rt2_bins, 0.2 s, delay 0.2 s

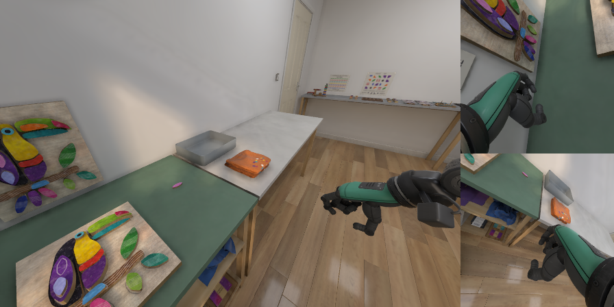R 435 -270 949, 0 0 -100, 77 64 0, 23, tips 17 21 107, 16 73 107, 6 43 74, -10 41 66, -21 39 59. L 340 781 887, 0 15 -99, -100 4 1, 17, tips 17 -25 106, 17 -69 107, 7 -43 74, -10 -40 66, -21 -39 59. Base. Camera 167 4 1288, 88 3 -48, 4 -100 -1

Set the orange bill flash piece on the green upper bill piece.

0 128 128 128 128 128 128 194 128 128 128 128 128 128 128 128 128 128 128 128 128 128 128 114 141 122 131 128 146 210 128 128 128 128 128 128 128 128 128 128 128 128 128 128 128 128 128 128
